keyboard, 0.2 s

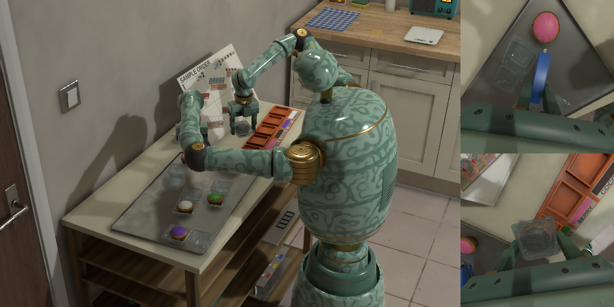R 39 1172 2068, 0 100 0, 94 1 33, 74. L -147 1176 1887, -1 100 -9, 99 2 14, 21. Base. Camera 1275, 0 53 85, 100 1 0

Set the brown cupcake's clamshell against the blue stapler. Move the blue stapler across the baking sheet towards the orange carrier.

R> d23 w39 x2 L> d32 w45 k1 e10 x6
